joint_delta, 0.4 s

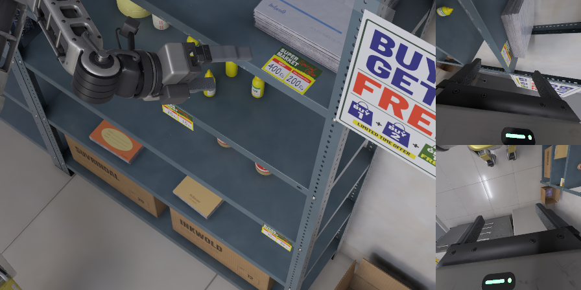R joints 155 4 -102 73 -26 104 -109, 277 34 1388, 0 0 -100, 0 100 0, 110. L joints 45 122 -23 132 58 -84 -23, 327 536 1303, 49 77 -40, 46 16 88, 110. Torso joints 487. Camera 702 21 2221, -29 38 -88, 80 60 0

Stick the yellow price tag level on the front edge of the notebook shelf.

L412432468522298448665500
